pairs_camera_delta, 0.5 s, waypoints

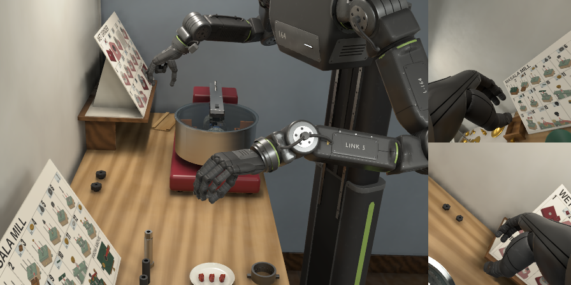R -159 -186 1673, -6 91 42, -100 -5 -5, 44, tips 12 11 105, 20 68 105, 5 68 105, -9 34 55, -18 33 50. L -14 96 1000, -55 83 9, 71 41 57, 22, tips 12 -22 104, 18 -57 106, 3 -57 106, -11 -58 102, -23 -59 92. Base. Camera 795, 5 -91 -40

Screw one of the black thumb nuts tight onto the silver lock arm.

R: position x=+2 y=-1 z=+0 rotation rx=+0.0 ry=-0.1 rz=+0.1 grip=+1 thumb thumb_x=+0 thumb_y=+0 thumb_z=+0 index index_x=+0 index_y=+0 index_z=+0 middle middle_x=+0 middle_y=+1 middle_z=+0 ring ring_x=+0 ring_y=+0 ring_z=+0 little little_x=+0 little_y=+0 little_z=+1 | L: position x=+2 y=-1 z=+0 rotation rx=+0.0 ry=+0.0 rz=+0.1 index index_x=+0 index_y=+0 index_z=+0 middle middle_x=+0 middle_y=+0 middle_z=+0 little little_x=-1 little_y=+0 little_z=+0 | base forward=+40 left=-7 turn_left=+0.1
